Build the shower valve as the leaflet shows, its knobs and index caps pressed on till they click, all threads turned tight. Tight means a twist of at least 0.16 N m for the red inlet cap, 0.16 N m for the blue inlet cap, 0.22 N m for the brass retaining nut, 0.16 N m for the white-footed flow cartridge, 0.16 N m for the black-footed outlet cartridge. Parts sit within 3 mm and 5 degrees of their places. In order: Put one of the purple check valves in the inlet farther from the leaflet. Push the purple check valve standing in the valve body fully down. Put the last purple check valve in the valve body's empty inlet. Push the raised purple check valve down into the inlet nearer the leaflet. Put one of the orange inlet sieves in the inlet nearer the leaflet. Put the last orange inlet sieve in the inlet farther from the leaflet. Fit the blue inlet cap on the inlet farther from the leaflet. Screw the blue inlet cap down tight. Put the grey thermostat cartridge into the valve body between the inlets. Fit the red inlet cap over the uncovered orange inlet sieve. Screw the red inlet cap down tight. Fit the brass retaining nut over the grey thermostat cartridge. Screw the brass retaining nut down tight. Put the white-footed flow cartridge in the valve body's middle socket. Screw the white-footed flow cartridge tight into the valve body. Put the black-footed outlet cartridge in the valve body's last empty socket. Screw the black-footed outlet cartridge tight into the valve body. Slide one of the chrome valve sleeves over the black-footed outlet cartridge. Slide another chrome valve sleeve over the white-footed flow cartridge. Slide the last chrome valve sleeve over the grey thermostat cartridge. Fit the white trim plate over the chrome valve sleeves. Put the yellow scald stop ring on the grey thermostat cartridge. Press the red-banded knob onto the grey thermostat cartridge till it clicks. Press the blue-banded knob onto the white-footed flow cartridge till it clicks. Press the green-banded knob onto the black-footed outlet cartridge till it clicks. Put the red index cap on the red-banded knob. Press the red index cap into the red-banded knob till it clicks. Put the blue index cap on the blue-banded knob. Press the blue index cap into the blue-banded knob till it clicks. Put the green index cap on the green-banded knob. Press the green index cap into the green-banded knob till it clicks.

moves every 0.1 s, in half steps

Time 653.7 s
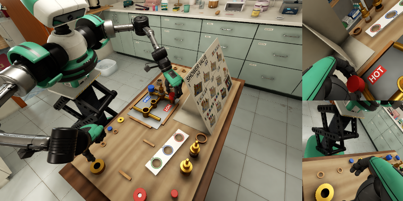C544 R440616314500600499484501599066t515506624i524587626m506587625r490540566l478539559e369571311 L519632398499600501439499580029t514474624i524430625m506431625r490460563l479460557e480572497

L496498497497588499500l500500498
L497498499498586501500r500500497l500500498
L497498499499586503500t503483496r500500497l500500498
L497498499500590500500
L497498499500596500500r500499497l500499498
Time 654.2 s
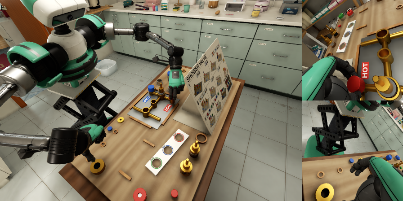C544 R440616314500600499484501599066t515506624i524587626m506587625r490540566l478539559e369571311 L520632398500600501515499599029t515475624i524430625m506431625r490460559l479460553e480579492

L496498500498596501500
L495498498498562501500
L494498501500524500500i499508498r499499499l500499499
hold
hold
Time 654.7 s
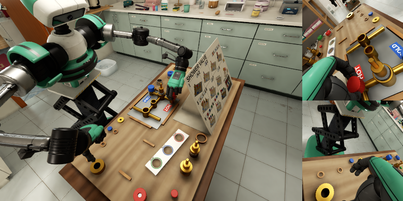C544 R440616314500600499484501599066t515506624i524587626m506587625r490540566l478539559e369571311 L519632398500600500550501587029t514475624i523431625m506432626r490459557l478458552e479581478

L498498501500500500500r500498499l500500499
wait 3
L498498501500500500500
hold
Lt504481495
hold
Lt504482495i499507498m500509496
Lt502491498i500503499m500504498
L496498502502498499500t499500500i499500500m500500501
L496498502504470498500t500501500i500499500m500499500
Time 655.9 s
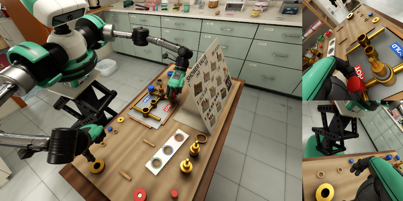C544 R440616314500600499484501599066t515506624i524587626m506587625r490540566l478539559e369571311 L519632398499600499550501587030t514476624i524431625m506432625r490457556l478458551e479581478

L498498501504428498500t500501500i500498500m500498500
L497500504502406499500t501501500i500497500m500498499e503488597
L497500504497406499500t501502500i500496500m500497500
L498500501497410499500t502505500i500495500m500493500r500501502l500501501
L499500498500414500500m500494500r500502506l501502505
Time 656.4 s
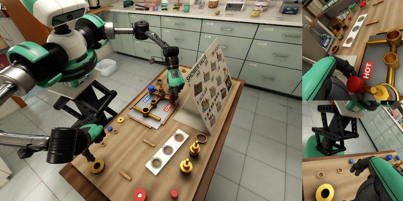C544 R439616314500600499484501599066t515506624i524587626m506587625r490540566l478539559e369571311 L519632398500600500478499597039t514480624i523426625m506426626r490457556l478459551e479578497

L499498498500416500500t501503500r500502504l501501504
L500498500500414500500m500499500r500503504l501501503
L500498500500408500500m500501500r500501505l501502503
L500498500500400500500l501502503
L499498498502394499500e502494436
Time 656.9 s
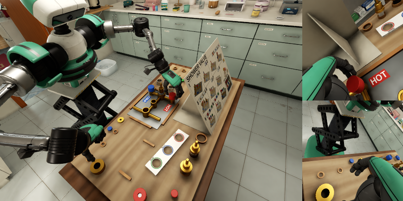C544 R439616314500600499484501599066t515506624i524587626m506587625r490540566l478539559e369571311 L519632398499600500413499550045t515483624i523424625m506423626r490460564l479462557e480573494

L499500498502392499500r500500502l500500501
L500500500502390499500r500500501l500499501
L500500500502390499500e487506396
L500498500503390501500l500499501
L497500499503408501500
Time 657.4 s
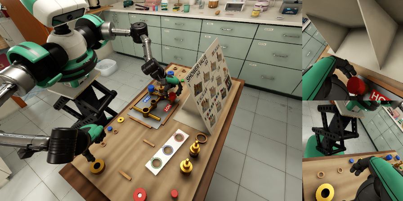C544 R439616314500600499484501599066t515506624i524587626m506587625r490540566l478539559e369571311 L520632398500600499411500455045t515483624i523424625m506423626r490460566l479461559e478574470

L494502501503448501500l500500501
hold
hold
hold
Lt500495500i500504500m500505500
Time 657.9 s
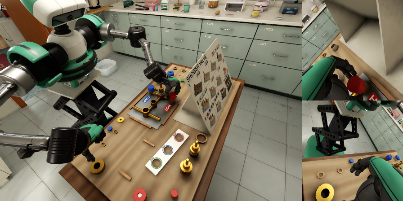C544 R439616314500600499484501599066t515506624i524587626m506587625r490540566l478539559e369571311 L519632398500600500424500436045t515483624i523424625m506423626r490460566l479461560e475576463

Li500505500m500506500
L500500500500502500500t500495500m500506500
Lt500496500i500505500m500506500
Lt500496500i500505500m500506500
L500498500500508500500t500500499i501500500m500501500
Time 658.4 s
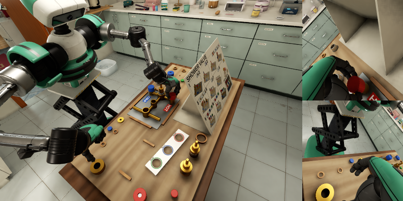C544 R439616314500600499484501599066t515506624i524587626m506587625r490540566l478539559e369571311 L519632398500600501423500436032t515478625i524430626m506431626r490460566l479461560e475576463

L499498498500538500500t500489498i500504499m500505498r500500499l500500499
L499498498498572501500t501478494i499509497m500510495r500500497l501500497e521484570
L501498502498588501500t501476493i498511497m500512495
L499498503498592501500t501482495i499508498m500510496r500500497l501499497
L498498501500594500500t501480494i499508498m500511496r500500497l501499497e510490585
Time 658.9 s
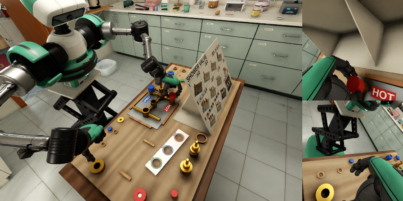C544 R439616314500600499484501599066t515506624i524587626m506587625r490540566l478539559e369570311 L519632398499600501401499483029t516475624i524431625m506431625r490460563l479461557e480574480

L500498500500594500500t501478493i499510497m500512495
L500498500498594501500t501475492i498512497m499514495r500500497l500500498
L498498501498592501500r500500497l500500498e497502563
L498498501498582501500l500500498
L500498500498568501500t501475492m500514494r500499498l500499498
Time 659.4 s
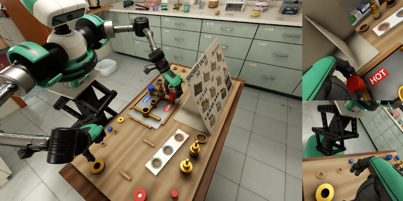C544 R440616314500600499484501599066t515506624i524587626m506587625r490540566l478539559e369571311 L519632398499600501427499568029t516475624i523431625m505431625r490460559l479460553e480573496

L500498500498562501500
L497498499500562500500
L497496499500562500500r499499499l500499499
L498496501500560500500
L498498501497560499500
